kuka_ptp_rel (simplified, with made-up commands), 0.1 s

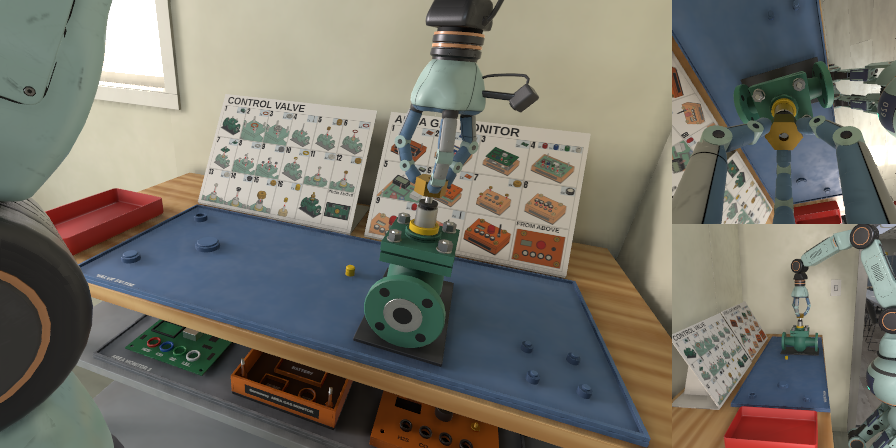R joints 26 11 97 4 65 -163, 411 -197 1094, -1 1 -100, -71 71 1, 32, tips 0 -24 146, 21 12 146, -21 12 146. Torso joints 270. Base. Camera -106 -242 1238, 86 30 -41, 36 -93 6

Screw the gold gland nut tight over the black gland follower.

PTP_REL {A1 0.00, A2 0.00, A3 0.07, A4 0.00, A5 -0.08, A6 0.00}
GRIP(17.1)
